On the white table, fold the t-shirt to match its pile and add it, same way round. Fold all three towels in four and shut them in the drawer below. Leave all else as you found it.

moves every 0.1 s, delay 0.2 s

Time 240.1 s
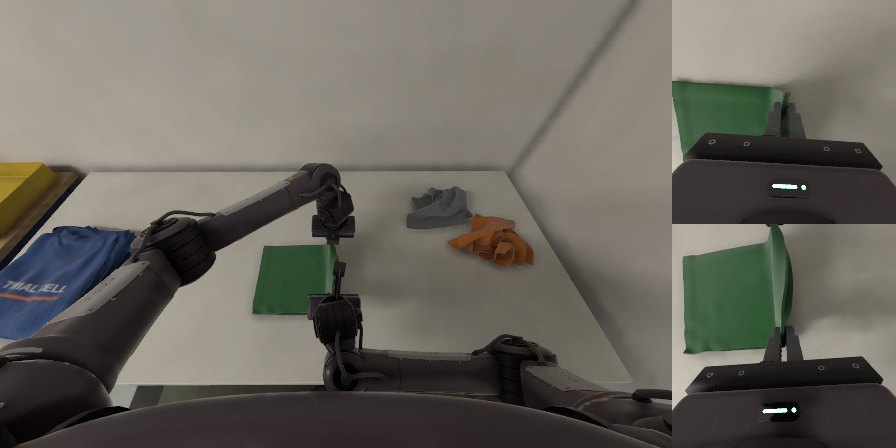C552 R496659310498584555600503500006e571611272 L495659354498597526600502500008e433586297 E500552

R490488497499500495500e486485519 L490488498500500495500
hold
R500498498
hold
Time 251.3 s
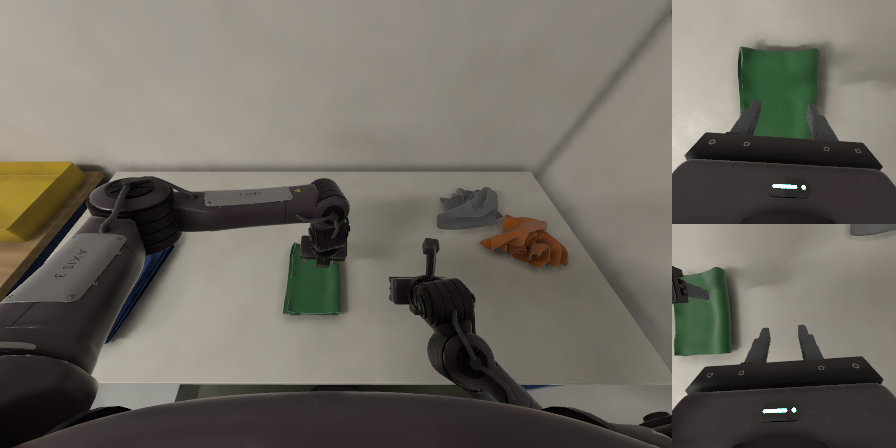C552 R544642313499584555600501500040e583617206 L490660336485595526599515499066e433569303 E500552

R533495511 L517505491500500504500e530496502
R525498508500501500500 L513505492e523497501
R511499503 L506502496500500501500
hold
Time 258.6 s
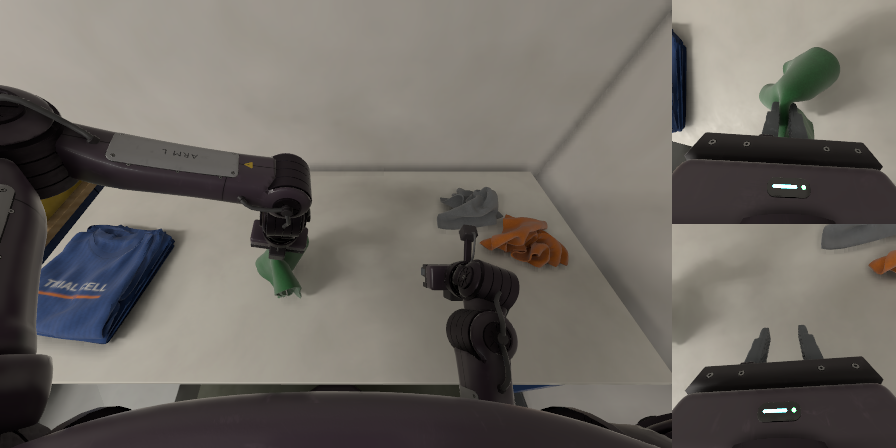C552 R559640317500584555600500499040e546620202 L463636330475593526596526499012e417539300 E500552

hold
hold
hold
hold
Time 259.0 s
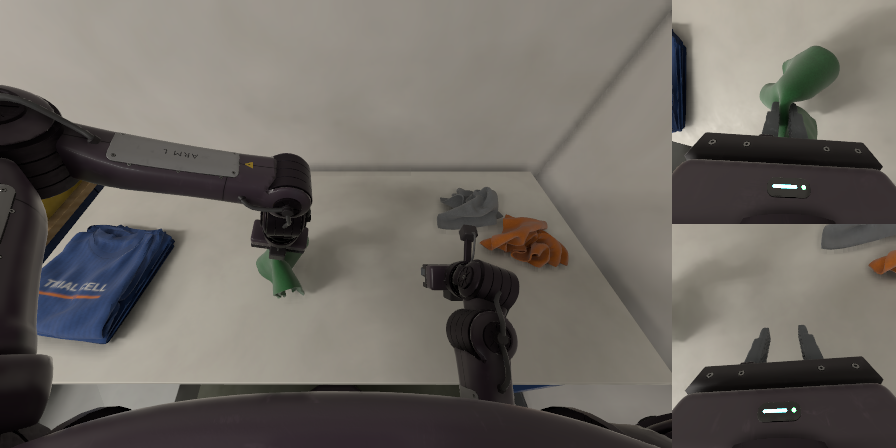C552 R559640317500584555600500499040e546620202 L463636330475593526596526499012e417539300 E500552

hold
hold
hold
hold
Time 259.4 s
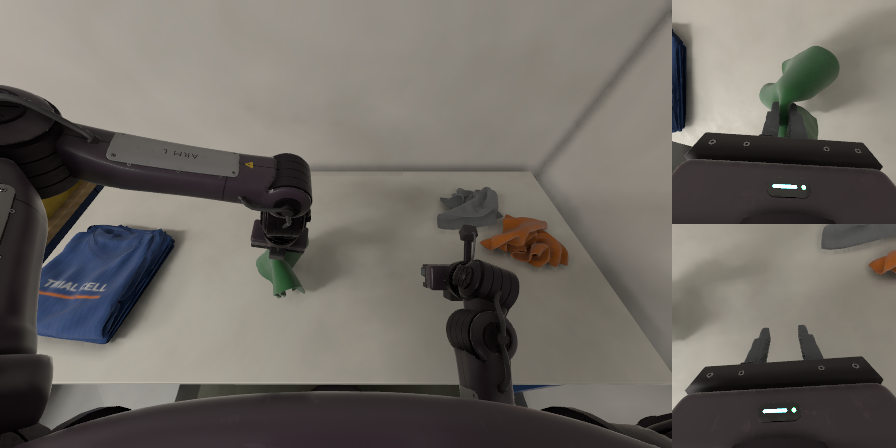C552 R559640317500584555600500499040e546620202 L463636330475593526596526499012e417539300 E500552

hold
hold
hold
hold
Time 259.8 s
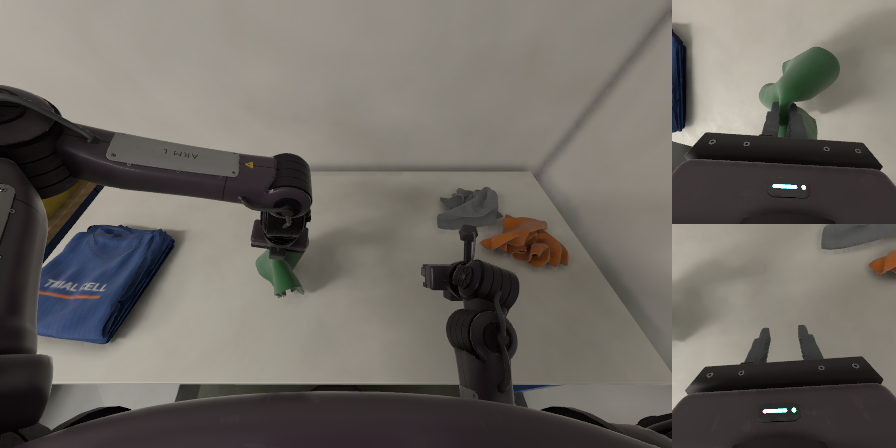C552 R559640317500584555600500499040e546620202 L463636330475593526596526499012e417539300 E500552

hold
hold
hold
hold
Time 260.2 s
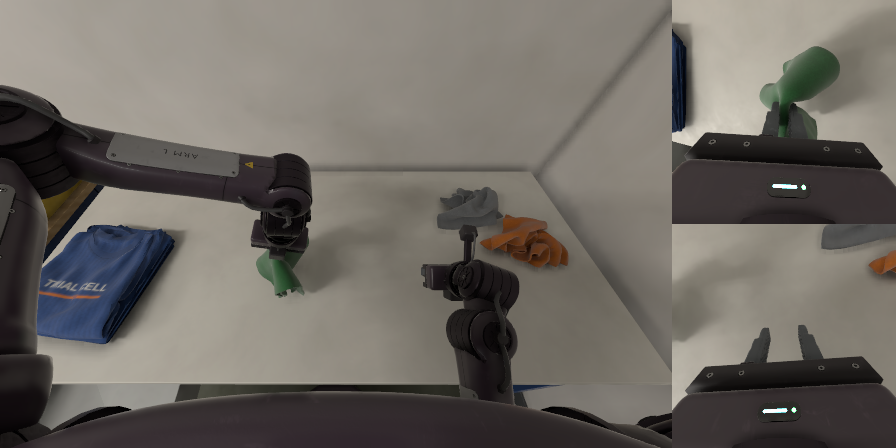C552 R559640317500584555600500499040e546620202 L463636330475593526597526499012e417539300 E500552

hold
hold
hold
hold
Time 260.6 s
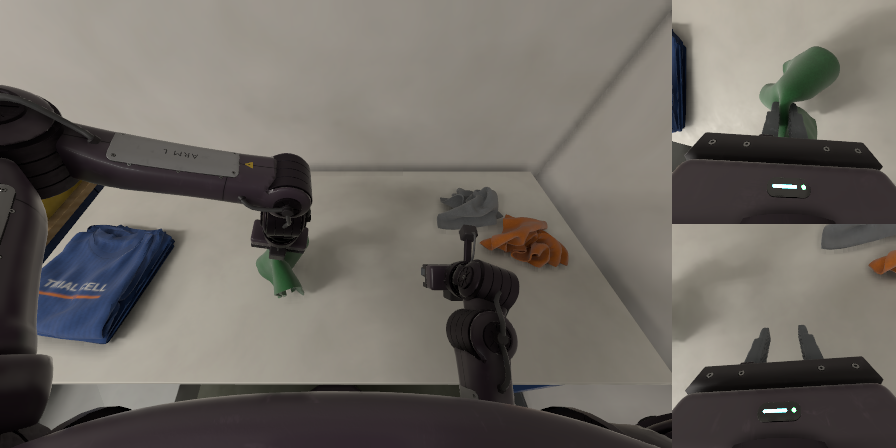C552 R559640317500584555600500499040e546620202 L463636330475593526596526499012e417539300 E500552

hold
hold
hold
L490493499500500496500e485488491
L481487499500500493500e468482482
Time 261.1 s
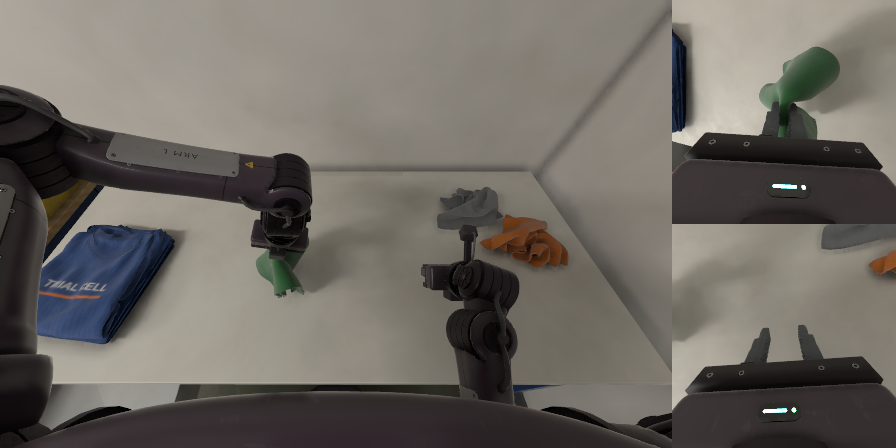C552 R559640317500584554600500499040e546620202 L463636330476593526597526499012e417539300 E500552

L477485498500500491500e459489476
L478486498500500492500e462496476
L487491499500500495500
hold
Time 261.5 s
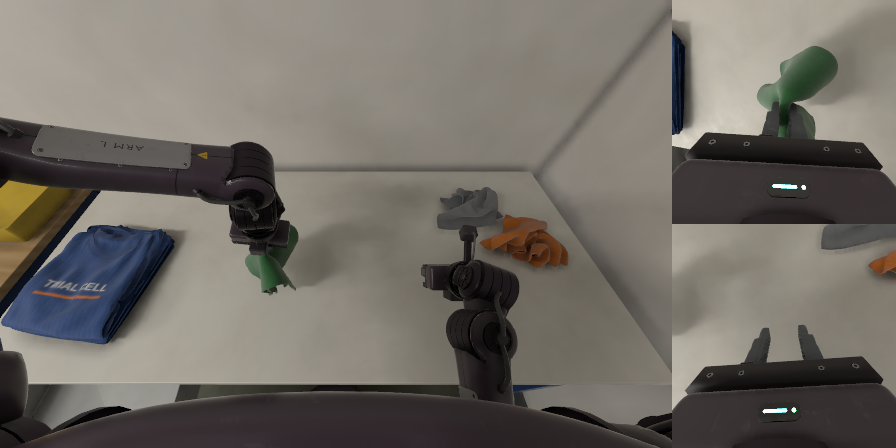C552 R559640317500584555600500499040e546620202 L454630330485595526599515499012e402534291 E500552

hold
L502499499
hold
hold
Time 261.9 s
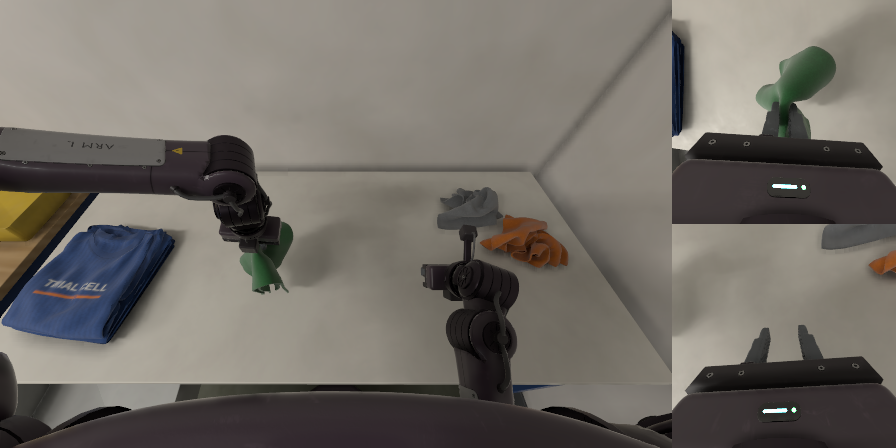C552 R559641317500584554600500499040e546620202 L453630330487596526599514499012e399534290 E500552

hold
hold
B499502500
B495506500
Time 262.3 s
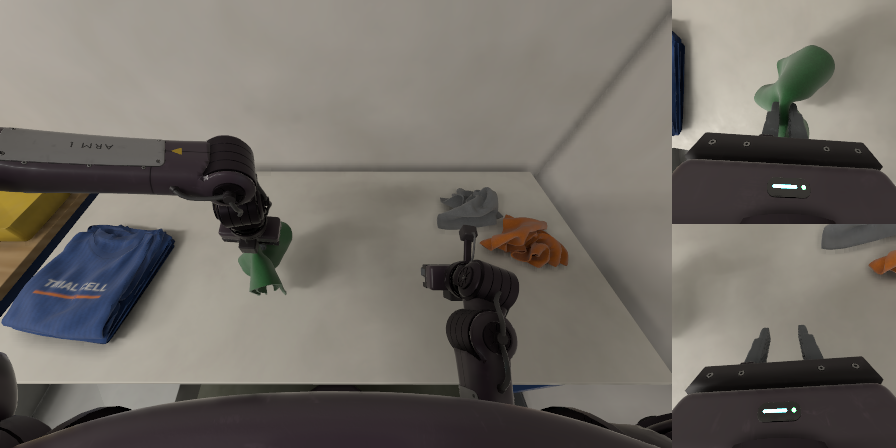C552 R559641317500584555600500499040e546620202 L453630330487596526599514499012e400534290 E500552

B490511500
B485517500
B481524500
B476530500
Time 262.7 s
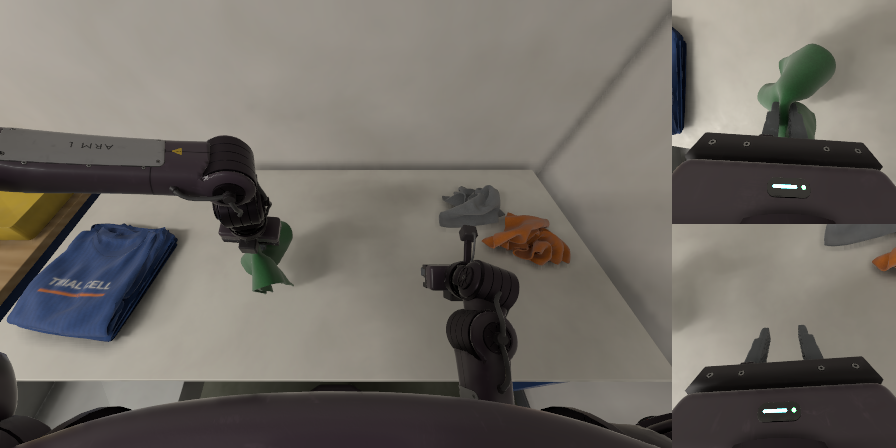C552 R558641317500584554600501499040e545620201 L453630329486596526599514499012e398533289 E500552

B472534500
B468538500
B464543500
B462546500
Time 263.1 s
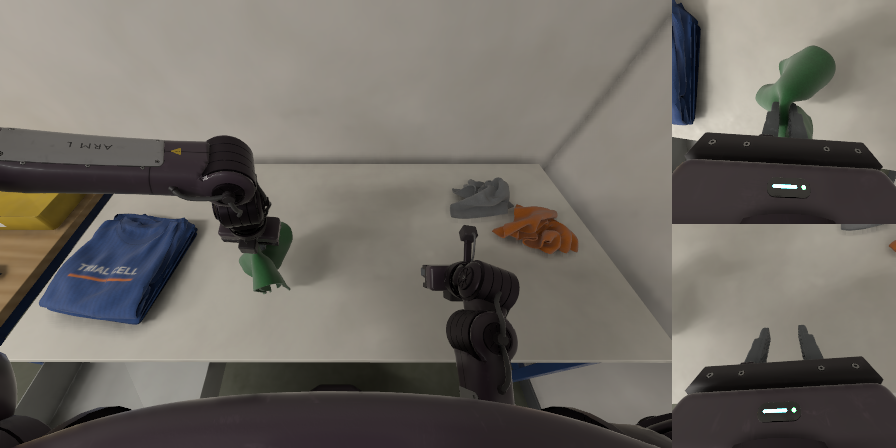C552 R559641317500584554600500499040e546620201 L453630329486596526599514499012e399533289 E500552

B460549500
B458551500
B456553500
B455553500
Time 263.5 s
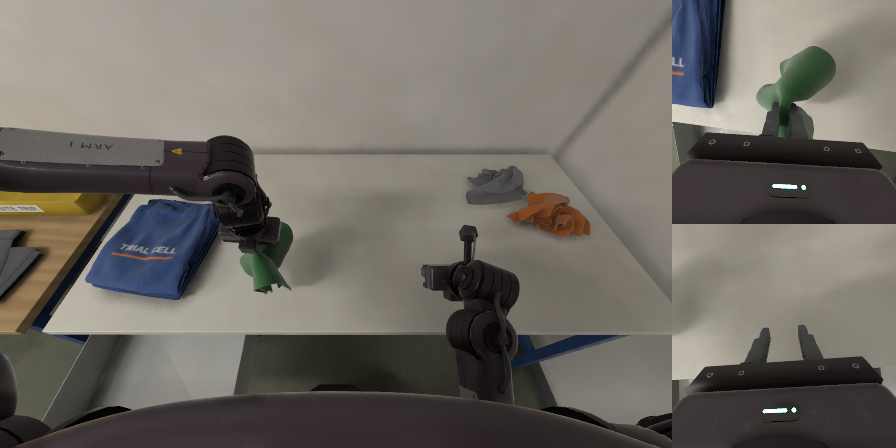C552 R559641317500584554600500499040e549620204 L453630330486596526599514499012e402534292 E500552

B455554500
B456553501
B457552501
B458550500
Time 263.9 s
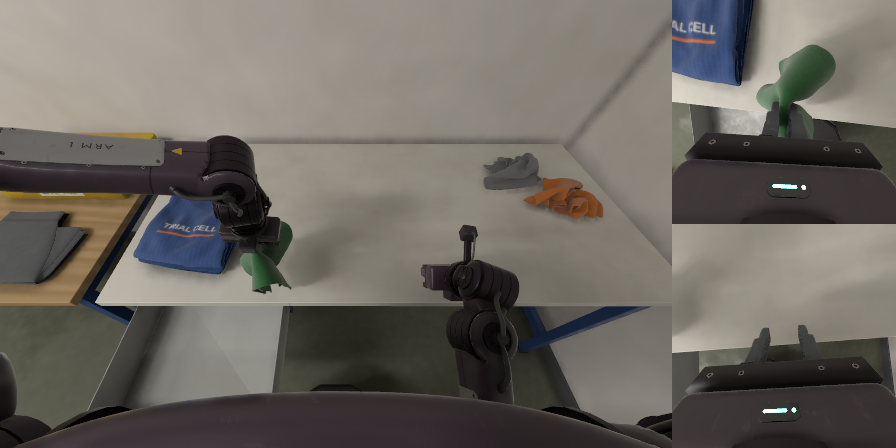C552 R559640317500584555600500499040e546620202 L453630330487596526599514499012e400534290 E500552

B461548499
B464544500
B467540500
B470536500
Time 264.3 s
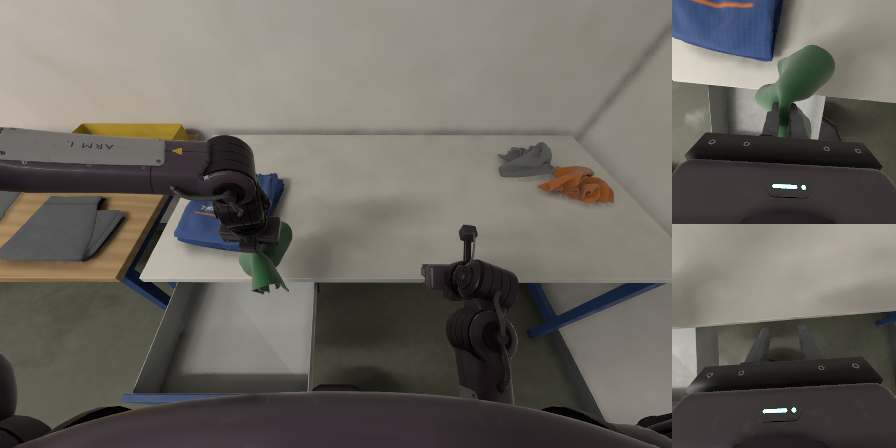C552 R559640318501584555600500499040e549620204 L454630330487596526599514499012e403534292 E500552

B474532500
B478526500
B483520500
B488515500
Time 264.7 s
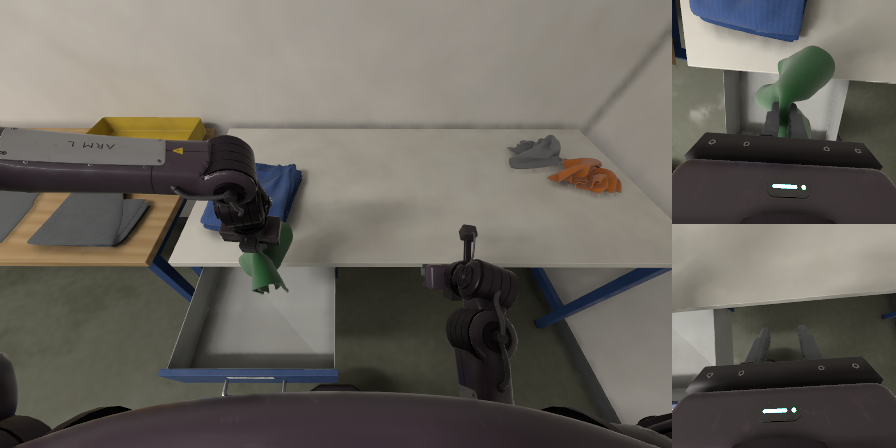C552 R559640318501584555600500499040e547621203 L454630330487596526599514499012e401534291 E500552

B493509500
hold
hold
hold
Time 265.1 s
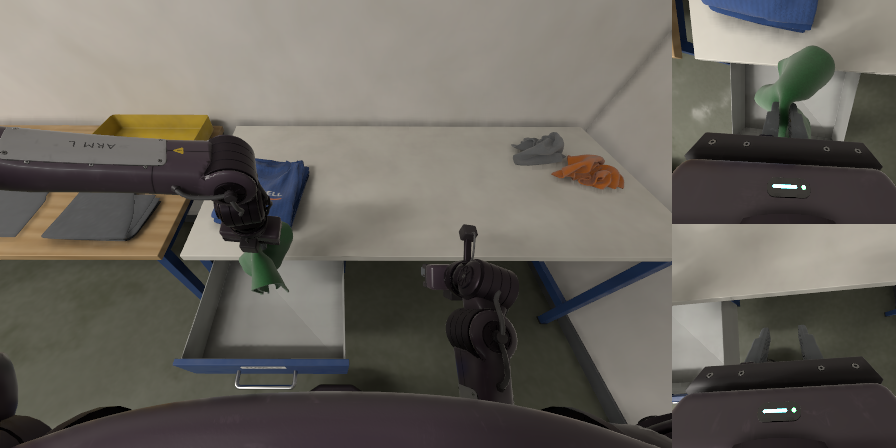C552 R559640318501584555600500499040e547621203 L454630330487596526599514499012e401534291 E500552

hold
hold
hold
hold
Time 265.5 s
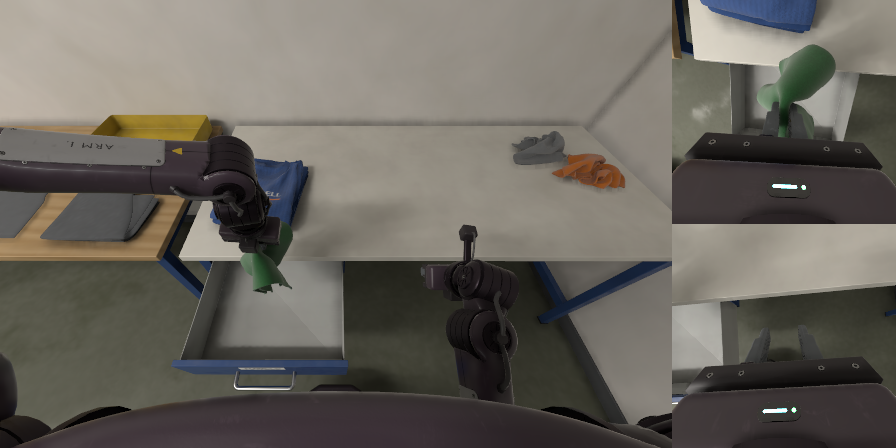C552 R559641317500584554600500499040e546620202 L453630330486596526599514499012e399534290 E500552

E503502
E521511
E548524
E570535
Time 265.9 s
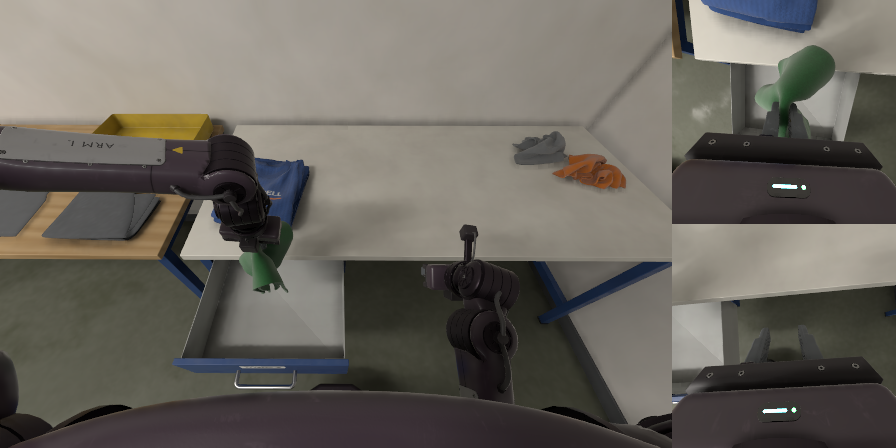C553 R561640316502584554600500497040e546620201 L456629331487596527599514497012e401533292 E501553

E573536
E553527
hold
hold
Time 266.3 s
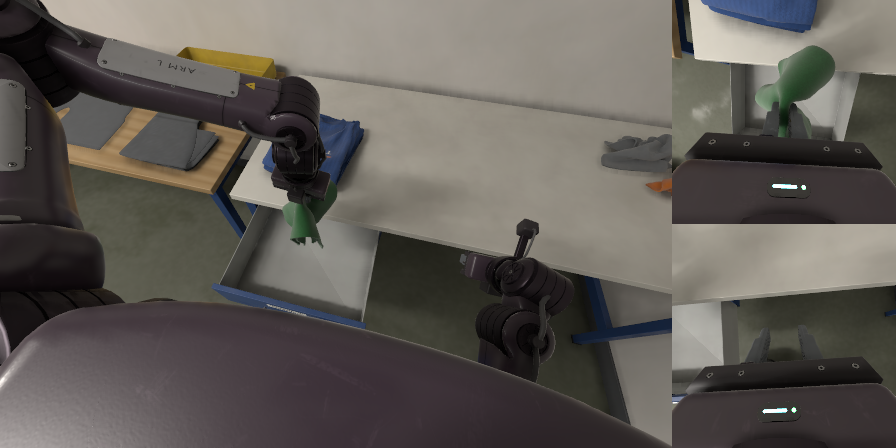C561 R584637297517584552595500469040e537617191 L487626341495596529594514469012e424530320 E518561

hold
hold
hold
hold
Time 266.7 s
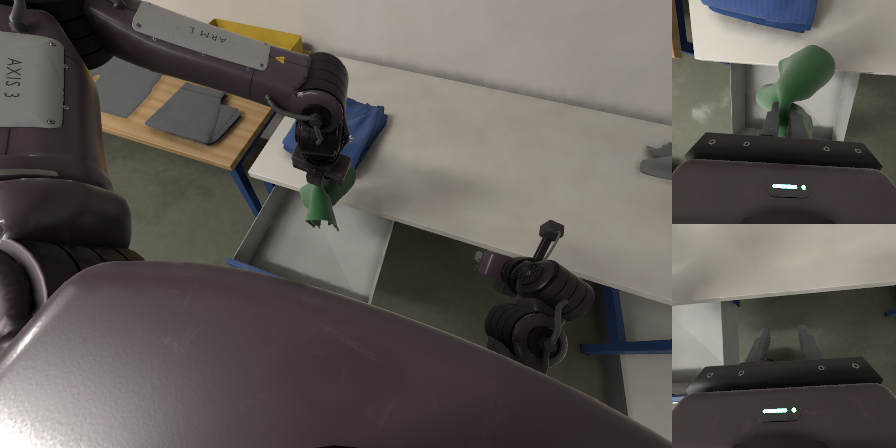C562 R586637294519584551594500465040e535616190 L491626342496596529593514466012e427530323 E520562

hold
hold
hold
hold
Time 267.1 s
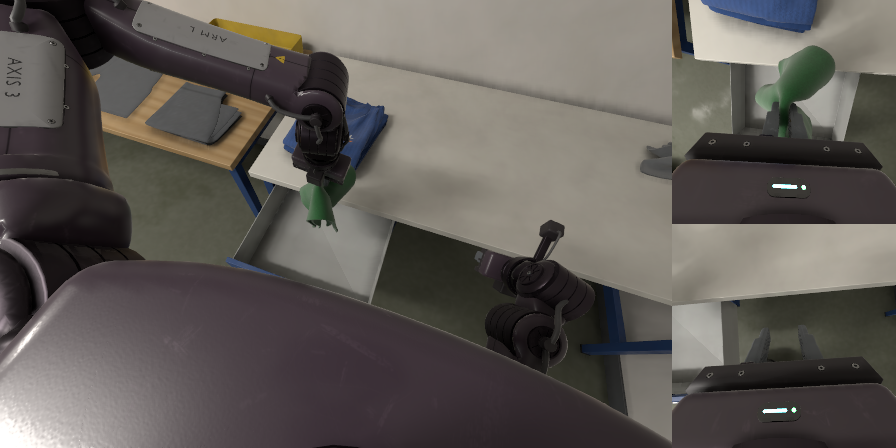C562 R586637294519584551594500465040e535616190 L491626342496596529593514466012e427530323 E520562

hold
hold
hold
hold
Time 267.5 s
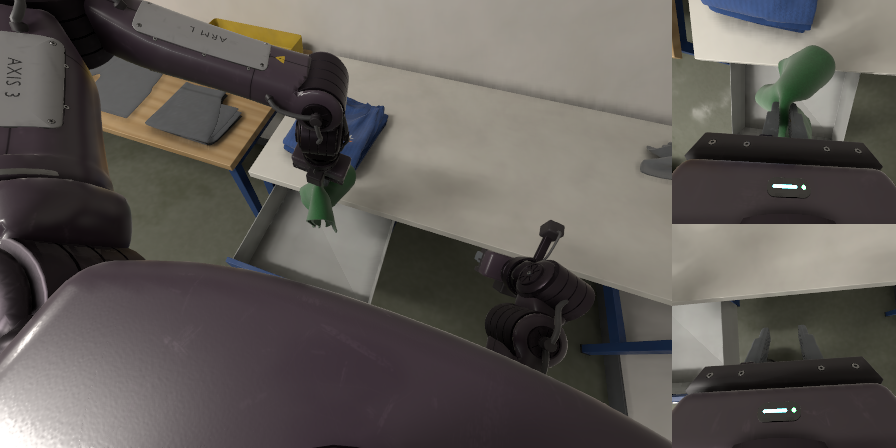C562 R586637294519584551594500465040e535616190 L491626342496596529593514466012e427530323 E520562

hold
hold
hold
hold
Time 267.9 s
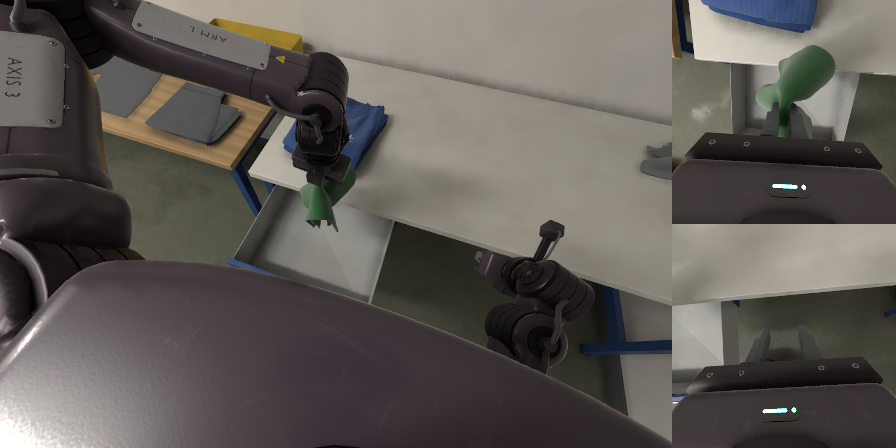C562 R586637294519584551594500465040e535616190 L491626342496596529593514466012e427530323 E520562

L488506498500500501500
L475513498
L470516498499500501500
L469516497499500502500
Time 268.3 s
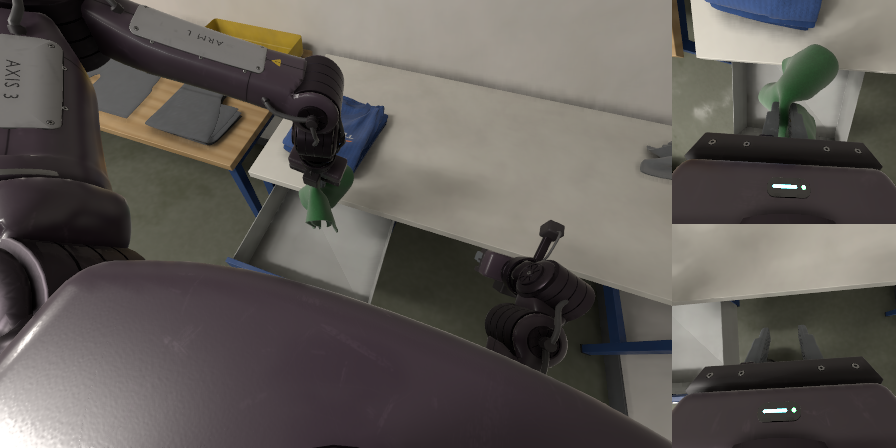C562 R586637294519584551594500465040e534616190 L486629342495596529593515466012e423531322 E520562

L471516497499500502500
L472515498499499502500e484506493
L471515498499499503500
L472515498500500502500e481513491
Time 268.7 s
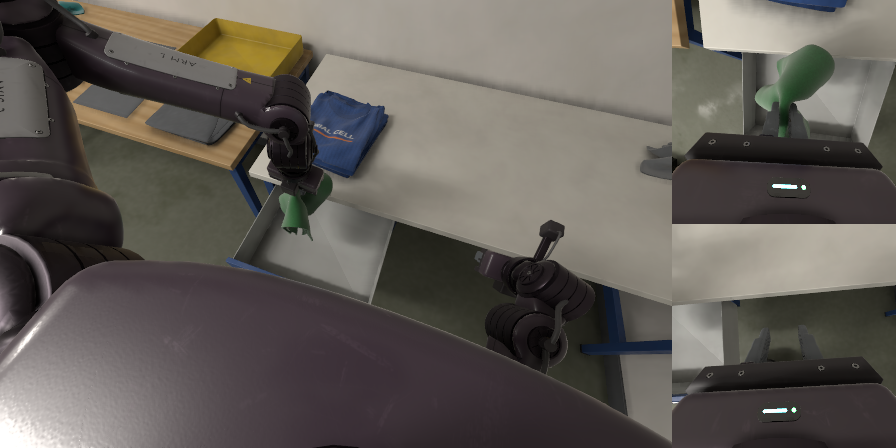C562 R586637294519584551594500465040e535616190 L473636341492596527592518466012e414535319 E520562

L471515497500500502500e478518489
L472516497500500503500
L478521498499500504500
L486526499499499506500e506518506
